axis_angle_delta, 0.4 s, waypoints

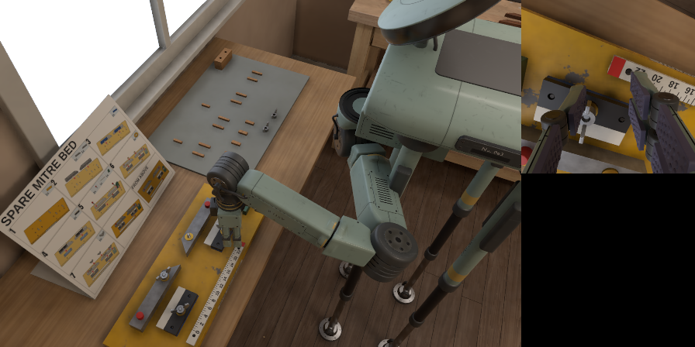R 434 332 67, 0 0 -100, -37 93 0, 40. Base. Camera 160 802 1007, 24 -57 -79, -92 -40 1

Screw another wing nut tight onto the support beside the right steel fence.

position: 1.9 3.4 -0.1; rotation: -0.01 0.00 1.00 13.1; gripper: 3.9
base: 0.0 0.0 0.0
